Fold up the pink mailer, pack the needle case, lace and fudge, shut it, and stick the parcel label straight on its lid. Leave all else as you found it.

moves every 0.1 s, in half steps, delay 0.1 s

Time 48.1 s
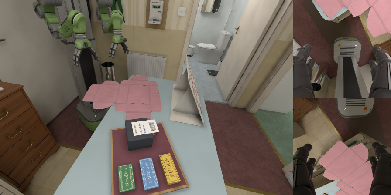C538 R403594470500600500569500573126t518426647i518574647m482574647r482426647e346558514 L453594513500600500431500427126t518574647i518426647m482426647r482574647e420557577

R498500501 L498500501
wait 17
R498500491496496501500 L510500502502500496500t500499500i500501500m500501500r500499500
R493510437477480513500t500506500i500494500m500494500r500506500e519518486 L568506507509504471500t500494500i500506500m500506500r500494500e502498496
R486516379454464527500t500512500i500489500m500489500r500511500 L630508511516508443500t500488500i500512500m500512500r500488500
R484502352441454533500t500511500i500489500m500489500r500511500 L664490505517512426500t500489500i500511500m500511500r500488500
R487476352438450536500t500509499i500489499m500489499r500510499 L667460496517516419500t500491500i500511500m500511500r500489500
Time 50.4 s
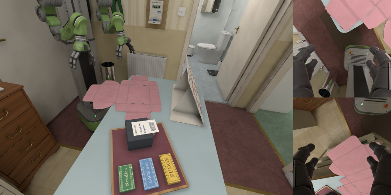C538 R400596450488596474550529582111t518437647i518563647m482563647r482437647e351563510 L475594514531595508432528432110t518563647i518437647m482437647r482563647e422559574

R492452358437450537500t500506500i500489500m500489500r500511500 L658430489511520416500t500494500i500511500m500511500r500489500
R498434368435450538500t500505500i500489500m500489500r500511500 L644406479507522414500t500495500i500511500m500511500r500489500
R508418381437450540500t500505500i500488500m500488500r500512500 L625388467505526415500t500495500i500511500m500511500r500489500
R518406393438452541500t500507500i500489498m500489498r500511498 L608376456504530417500t500493500i500511498m500511498r500489497
R532398406438452544500t500508500i500489493m500489493r500511493 L584368442505536418500t500492500i500511493m500511493r500489493
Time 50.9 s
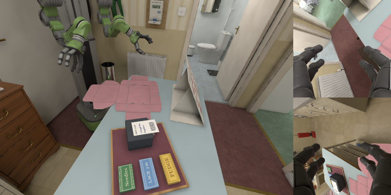C538 R401580418483567428503574568087t518445647i518548647m482548647r482452647e355567507 L510573508583556504454571446087t518555647i518451647m482451647r482548647e424564570

R541394419439454546500t500509500i500488487m500488487r500512487 L563364429505542421500t500492500i500512488m500512488r500488487
R552390435440454547500t500509497i500488486m500488486r500512486 L535366416506546422500t500491497i500512486m500512486r500488487
R561388451440456550500t500509494i500489491m500489491r500511491 L510372409507550427500t500491493i500511490m500511490r500489490
R569390469440456550500t500509490i500490496m500490496r500511496 L484388403511556431500t500491490i500510495m500510495r500490496
R576394484439456551500t500511487i500490499m500490499r500510499 L462402400514560434500t500490488i500510499m500510499r500491499
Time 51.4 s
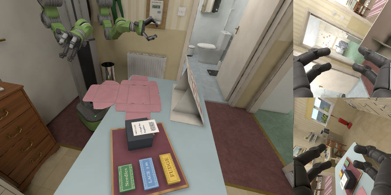C538 R414552399499518402450585516054t518460642i518529631m482529631r482470631e358570505 L522539487595497470491592462053t518540642i518471631m482471631r482529631e426569568

R584400501440458553500t500511490i500494499m500494499r500506499 L440428398519562440500t500489490i500505500m500505500r500495500e504508505
R584412514443462550500t500508494i500495499m500495499r500505499e502506499 L428454403525562446500t500491494i500505500m500505500r500495500e504486507
R564440518458472537500t500507498e499496498 L442476434519546462500t500493498e501486507
R539466517473482521500t500507499i500498500m500498500r500502500 L461492465513530478500t500493500
R523484514483488515500t500503499i500498499m500498499r500502499 L473504481509520486500t500497499i500502499m500502499r500498499
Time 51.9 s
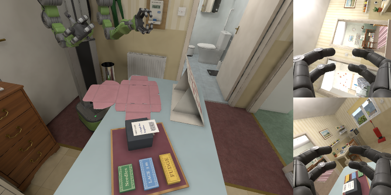C538 R433530399529481406424555466030t518475631i518521630m482521630r482480630e359570503 L508525463565471430517596476030t518526631i518479631m482479631r482521631e427568568

R519486513485490513500t500506498i500492497m500492497r500508497 L475504484509516489500t500494497i500509496m500509496r500491496
R519484513485490513500t500503500i500500501m500500501r500500501 L474504483509516489500t500497500i500501500m500501500r500501500
R521484511486490512500t500503500i500496499m500496499r500504499 L474502483509516489500t500497500i500504499m500504499r500496499e498452507
R521484511486490512500t500500502i500504502m500504502r500496502 L474506483509516489500t500500501i500496502m500496502r500504502
R522484513486492512500t500500501 L474508480511516491500e503494497
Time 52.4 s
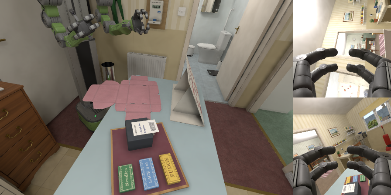C538 R439527402539473412422541453020t518480630i518516629m482516629r482483630e358570504 L502526459552471420523595480020t518519630i518484629m482484629r482517629e425556571

R535482522477486520500e502500499 L463522474518524487500e504496499
R561474542461476534500e502502499 L438548466532540479500e507498499
R580476560449470548500e500504497 L421584468550552475500m500499500e507504499
R586486573443466553500e505500496 L420614485561554476500i500499500e511520498
R581502580438464554500e502498496 L431630510567552479500e514532495
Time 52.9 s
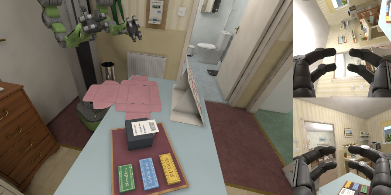C538 R455522413564465432427499432024t518480631i518520631m482520631r482480631e359570503 L485543450516496401537593502023t518520630i518481630m482480630r482519631e426556571

R585514593430460559500e498478504 L445644535571548483500e516526494
R580532603425452566500e497478497 L462646560573542486500e516516494
R590576618422442584500 L476646585576536489500e513504497
R598628627420440605500 L489634606576530489500e514500498
R579666611424446607500 L501624622576526492500e514496498
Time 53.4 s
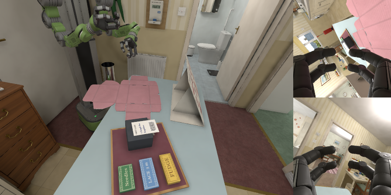C538 R468521432585460465448448432024t518480631i518520631m482520631r482480631e359568502 L475578464488550414553577537024t518520630i518480631m482480630r482519631e428561571

R531644577438458581500 L511610634574522493500e514494498
R502602565443458556500 L521594644573518495500e514494498
R483612560444458555500 L524578655571514493500e513496499
R467618550445456556500 L531562662571512493500e513496499
R451618541448454556500e505490490 L527540636558510494500e511492498
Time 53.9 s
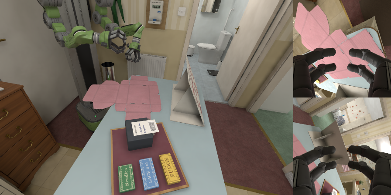C538 R474559452598518508519406471024t518480631i518520631m482520631r482480631e360568500 L480605502483591462564540566024t518520630i518480631m482480630r482519631e430560572

R436620530450454558500 L514518573533506498500
R420620515451452556500 L503504521
R403612502454450557500
R388602494458450558500
R374592483459448560500
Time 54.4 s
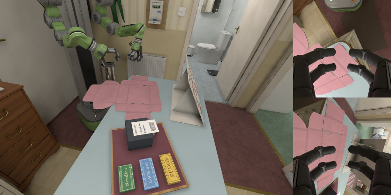C538 R454590457569568524563427526024t518480631i518520631m482520631r482480631e361566499 L483609516483597482566525571024t518520630i518480631m482480630r482520631e432559572

R363582471462448563500
R354566461465446563500
R376544462473456554500
R432520480487474530500
hold
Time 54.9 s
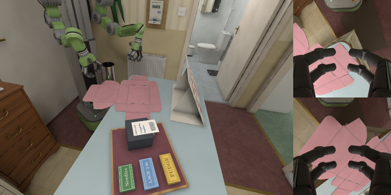C538 R420608449519597518567474569024t518480631i518520631m482520631r482480631e361563497 L483609516483597482567525570024t518520630i518480631m482480630r482520631e432559572

hold
hold
hold
Re497476505
R497498503 L497498503
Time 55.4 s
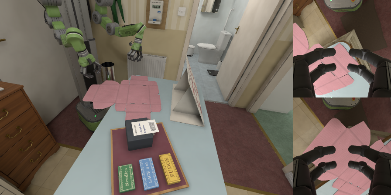C538 R419609449517597518567476570024t518480631i518520631m482520631r482480631e361563496 L483609516483597482567525570024t518520630i518480631m482480630r482520631e432559572

hold
R500498503
Re498488504
hold
hold
